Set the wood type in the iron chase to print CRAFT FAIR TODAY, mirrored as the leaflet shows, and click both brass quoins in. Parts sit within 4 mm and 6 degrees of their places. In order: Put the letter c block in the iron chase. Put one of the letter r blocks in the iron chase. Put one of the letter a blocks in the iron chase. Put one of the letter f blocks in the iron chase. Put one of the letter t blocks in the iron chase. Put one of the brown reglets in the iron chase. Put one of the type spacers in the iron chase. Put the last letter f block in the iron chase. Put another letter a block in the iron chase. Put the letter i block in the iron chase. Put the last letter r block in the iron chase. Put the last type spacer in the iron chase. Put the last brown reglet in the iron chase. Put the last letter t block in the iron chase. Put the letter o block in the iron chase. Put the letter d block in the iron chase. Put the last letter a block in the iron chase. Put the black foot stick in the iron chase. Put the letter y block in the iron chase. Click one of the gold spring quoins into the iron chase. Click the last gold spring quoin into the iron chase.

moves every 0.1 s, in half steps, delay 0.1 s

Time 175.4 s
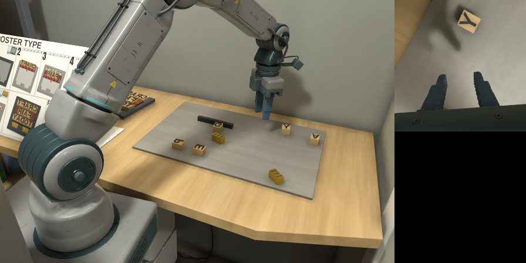C530 R552609457500600500522500402040e487512407

R620510457502566499500
R616512459502564499500
R601512464500556500500
R581512473499544498500
R553510481501530497500
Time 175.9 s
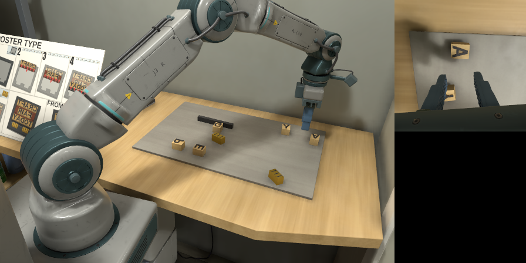C530 R581612447499600500467499406040e504528409

R528506489502516499500
R513502495500508500500
hold
hold
hold
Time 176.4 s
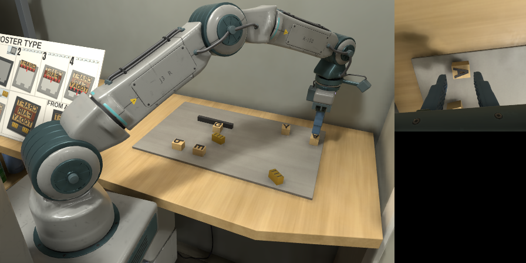C530 R587613445500600500456500410040e509535408

hold
R500510500500498500500
R499518498
R499526498500498500500
R499524498
R500520500500498500500
